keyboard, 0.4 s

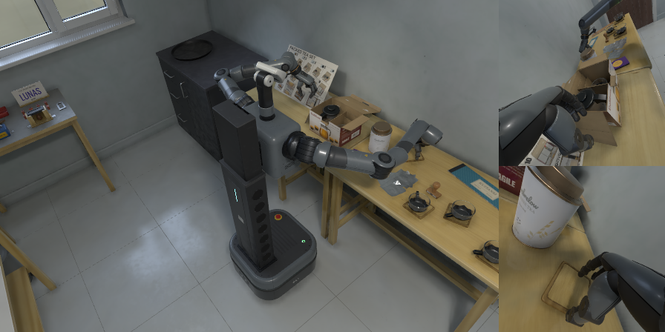R 700 1268 1324, 7 100 1, 5 -2 100, 43, tips 17 7 124, 27 87 127, 6 45 65, -13 42 58. L 196 1101 1674, -1 100 0, -95 -1 30, 36, tips 16 -20 124, 26 -73 125, 6 -73 125, -13 -40 66. Base. Camera 2055, -8 69 72, 99 11 0

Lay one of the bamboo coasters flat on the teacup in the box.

R> z11 index 0 5 -1 middle 0 0 3 ring 0 -1 3
